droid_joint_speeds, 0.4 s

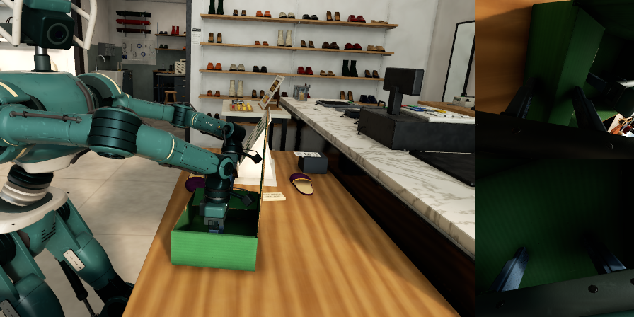R joints 93 10 -116 75 -80 66 -121, 510 -34 15, 2 0 -100, 4 -100 0, 80. L joints 72 47 -79 91 -78 65 -139, 506 142 77, 4 -53 -84, 6 -84 54, 52. Torso joints 354. Base. Camera 674 -894 484, -13 96 -26, 99 15 5

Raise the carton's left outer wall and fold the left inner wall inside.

[0.00, 0.00, 0.00, 0.00, 0.00, 0.00, 0.00, 0.27, 0.24, -0.24, -0.29, -0.03, -0.39, 0.28, 0.40, 0.69, 0.001, 0.000, 0.000, 0.000]
